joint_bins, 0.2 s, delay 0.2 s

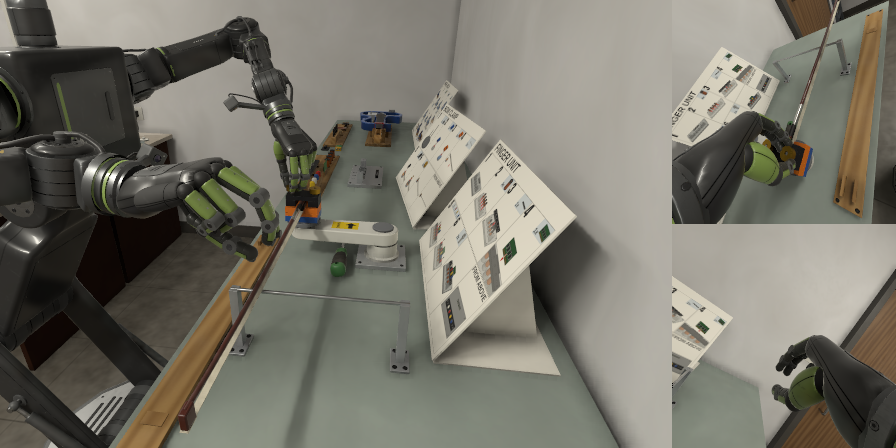R joints 104 83 -113 126 -2 -49 95, 540 -363 270, 72 -8 -69, 68 -9 72, 20, tips 15 29 124, 23 64 125, 7 65 125, -10 40 66, -22 39 59. L joints 115 44 -121 116 81 -37 33, 461 101 167, -1 0 -100, -71 70 1, 17, tips 15 -32 124, 24 -64 125, 6 -63 125, -10 -42 57, -22 -42 51. Torso joints 457. Base. Camera 673 -737 470, -12 90 -42, 99 14 1

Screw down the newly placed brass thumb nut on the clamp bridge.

128 128 128 128 128 128 128 53 128 128 128 128 128 128 128 128 128 128 128 128 128 128 128 93 128 171 106 163 93 42 5 128 128 128 128 128 128 128 128 128 128 128 128 128 128 128 128 128 128 128
